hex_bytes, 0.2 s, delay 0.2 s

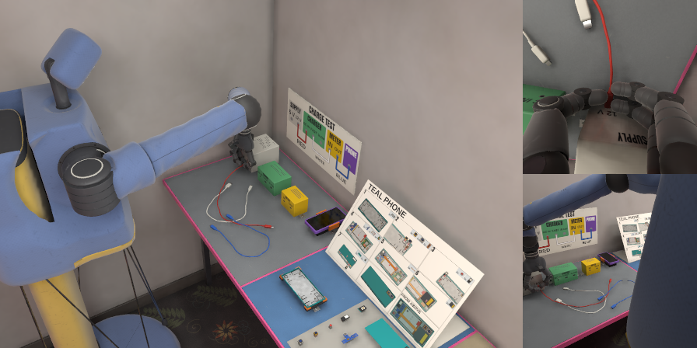R -83 1412 1872, -4 100 -2, -63 -1 78, 4, tips 0 -15 159, 15 11 160, -15 12 160. Camera 1447, 0 62 79, 100 0 0

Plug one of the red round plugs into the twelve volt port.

8037FF802800800800DDB8008027EF800800800800800800
